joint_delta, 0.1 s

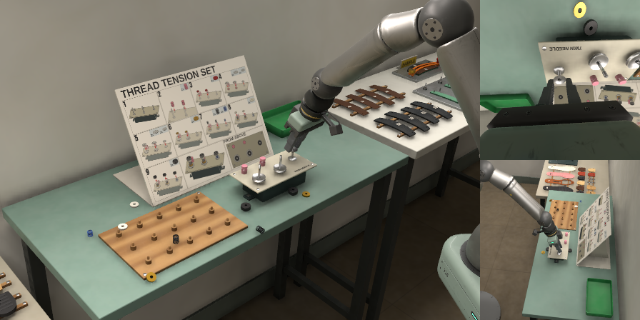R joints 39 30 -17 106 22 24 -19, 395 -461 944, 23 -30 -93, 79 61 0, 23. Torso joints 517. Base. Camera 745 866 1685, -13 -85 -50, -99 13 4

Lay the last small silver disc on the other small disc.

R502503503500502498499495 B500500500
